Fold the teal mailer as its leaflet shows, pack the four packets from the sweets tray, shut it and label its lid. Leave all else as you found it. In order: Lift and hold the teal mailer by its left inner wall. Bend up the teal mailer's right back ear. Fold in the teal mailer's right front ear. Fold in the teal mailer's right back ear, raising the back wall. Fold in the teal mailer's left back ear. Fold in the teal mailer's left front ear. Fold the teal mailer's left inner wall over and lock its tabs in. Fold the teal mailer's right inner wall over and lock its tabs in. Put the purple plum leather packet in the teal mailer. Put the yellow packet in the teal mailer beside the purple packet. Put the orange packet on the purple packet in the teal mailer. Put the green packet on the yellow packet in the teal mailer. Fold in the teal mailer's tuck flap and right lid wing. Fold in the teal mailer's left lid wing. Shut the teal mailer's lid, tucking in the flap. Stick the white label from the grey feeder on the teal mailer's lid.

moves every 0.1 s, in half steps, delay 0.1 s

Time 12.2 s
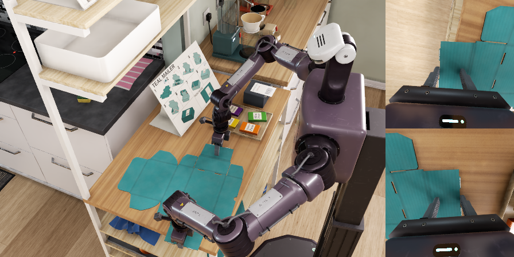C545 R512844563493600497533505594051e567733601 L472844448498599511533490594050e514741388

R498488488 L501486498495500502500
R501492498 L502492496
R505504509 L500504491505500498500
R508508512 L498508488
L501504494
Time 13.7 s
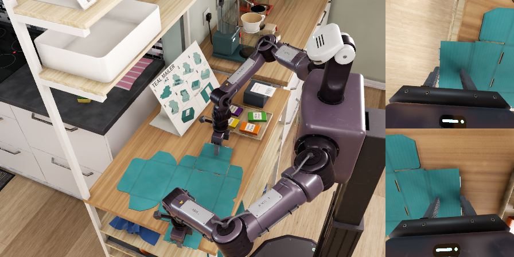C545 R511842562493600496533506594051e568733601 L471841448497600508532493594051e513740388

R497470486e494482499 L507468514510502498500
R495468482e489486495 L508466517515500496500
R493468477e491488496 L509466519521500492500
R492470473 L512466523526502490500
R491474470 L512470527528502490500
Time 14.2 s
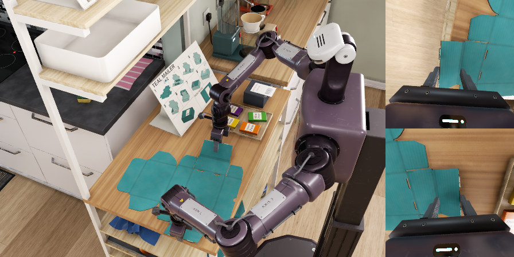C545 R510834559493600496533506594051e567729601 L472833451501598519532481593052e515737385

R491478470 L512474527530500491500
R493488475 L513482525526500491500
R495496481 L510492522521500492500
R496500483 L505506509515500496500
R497500486 L499520493
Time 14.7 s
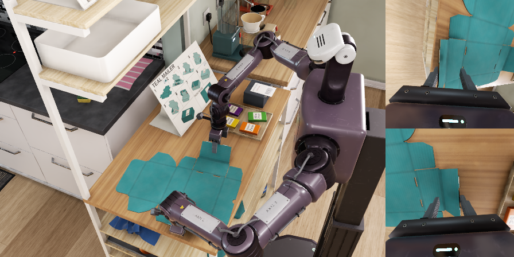C545 R508830554493600496533507594051e564728600 L474828457508591540530459586051e519737380

R498500488 L497526481
R498500488 L496528479
R500500491 L497518486
hold
hold
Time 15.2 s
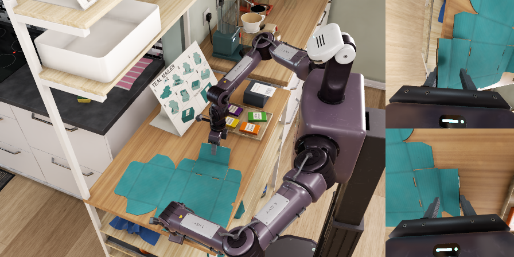C545 R508831552493600495533507594050e563728599 L473834452508590542530458586051e520739380

L504500502500500500460
L504500502500500500460
L502498501500500500460
L502498501
hold
L504498502500500500460
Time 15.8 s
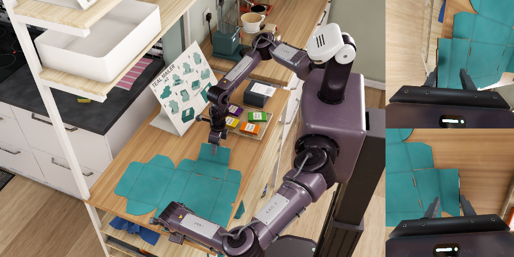C545 R508831552493600495533507594050e563728599 L473834452508590542530458586044e520739380

L504498502500500500471
hold
hold
hold
R500500496 L503500499503500499500
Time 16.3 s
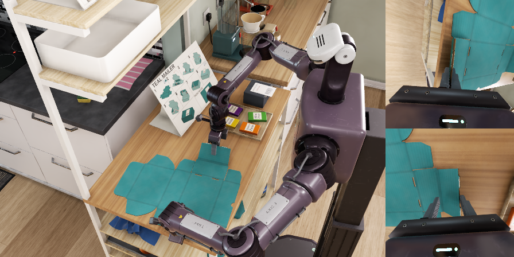C545 R508831552493600495533507594050e563728599 L473834452509590542530457585003e520739380

R497500486 L501504498511500496500
R492500473 L502506496518500495500e497504503
R491502466 L502506496518500493500
R493500475496500500504 L499504497518500493500
R506482516484498502500 L501506498523500493500
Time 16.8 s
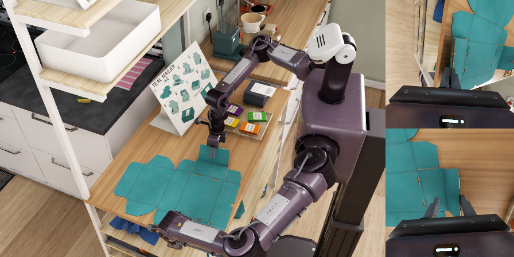C545 R506831546493600495533507594051e560729596 L473835451513584553528446579003e520739379

R519462552473494506510 L504506502526498491500
R521452568470494509500 L511504516528494490500
R516448568471494507514e579478539 L515504526527492492500
R503446563470494504500e559480524 L513506525526492491500
R492442560470494504505e541484516 L506508520527494492500
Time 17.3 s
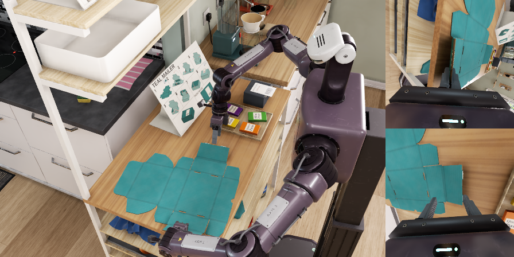C545 R509820561488595471528531591065e578725607 L474837455516567573520425564003e522745380

R488442558472494505500 L503510512529496493500
R487448549476496505500 L504508506525498493500
R494470528486498503500 L504504502513498495500
hold
R504498500
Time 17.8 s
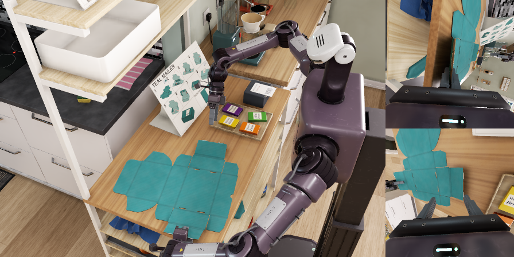C545 R506808572487586452523550583070e587722610 L475839457518550585513413548003e522752383

hold
hold
hold
hold
R503502499 L504498500
hold
